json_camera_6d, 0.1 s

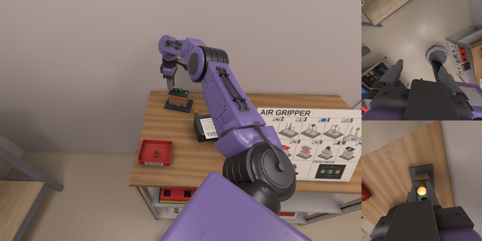R -51 -185 863, 0 65 76, 22 -74 64, 25. L -544 241 5, 0 65 76, 64 -58 50, 94. Base. Head -50 49. Camera 670, 0 -65 -76
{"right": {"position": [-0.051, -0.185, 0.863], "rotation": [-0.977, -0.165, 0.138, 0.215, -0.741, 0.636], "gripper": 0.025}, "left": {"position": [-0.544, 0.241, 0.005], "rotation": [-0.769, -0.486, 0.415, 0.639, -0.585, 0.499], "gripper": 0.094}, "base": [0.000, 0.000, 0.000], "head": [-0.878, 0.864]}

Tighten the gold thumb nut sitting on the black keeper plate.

{"right": {"position": [-0.051, -0.185, 0.864], "rotation": [-0.597, -0.612, 0.520, 0.803, -0.452, 0.389], "gripper": 0.016}, "left": {"position": [-0.544, 0.241, 0.005], "rotation": [-0.769, -0.486, 0.414, 0.639, -0.585, 0.500], "gripper": 0.094}, "base": [0.000, 0.000, 0.000], "head": [-0.875, 0.864]}
